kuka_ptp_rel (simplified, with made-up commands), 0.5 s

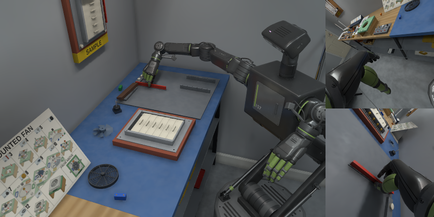R joints 121 93 -125 45 135 -78 -100, 334 -703 836, 20 -8 -98, 74 67 10, 7, tips 15 31 124, 15 62 125, 7 44 74, -10 40 66, -21 39 60. L joints 102 87 -62 140 92 -93 53, 321 299 1001, 0 0 -100, -100 0 0, 96, tips 15 12 123, 21 -106 124, 4 -106 125, -13 -107 122, -28 -104 102. Torso joints 291. Base. Camera 976 776 1744, -36 -74 -56, -89 46 -3

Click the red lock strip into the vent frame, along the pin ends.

R: PTP_REL {A1 -0.39, A2 -0.21, A3 -0.55, A4 -0.33, A5 0.88, A6 0.27, A7 -0.53}
R: GRIP(6.5)
